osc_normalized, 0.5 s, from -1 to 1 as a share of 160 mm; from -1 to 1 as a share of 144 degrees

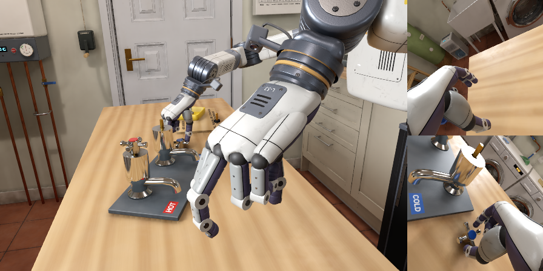R 611 -207 26, 0 0 -100, 95 30 0, 25, tips 15 19 125, 15 74 125, 7 44 66, -10 42 59, -22 40 54. L 634 391 172, 0 0 -100, -96 -29 0, 77, tips 15 -1 125, 24 -93 126, 6 -93 125, -10 -41 66, -21 -39 60. Base. Camera 742 671 368, -22 -91 -35, -97 25 -4

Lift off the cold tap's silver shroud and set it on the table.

[-0.004, 0.003, 0.526, 0.000, 0.000, -0.005, 0.48, -0.001, 0.012, 0.001, -0.002, -0.010, 0.006, 0.000, -0.002, 0.044, 0.001, -0.005, 0.034, 0.003, -0.010, 0.030, 0.000, 0.000, 0.000, 0.000, 0.000, 0.000, -0.61, 0.000, 0.000, 0.000, 0.000, 0.000, 0.000, 0.000, 0.000, 0.000, 0.000, 0.000, 0.000, 0.000, 0.000, 0.000, 0.000, 0.000, 0.000]
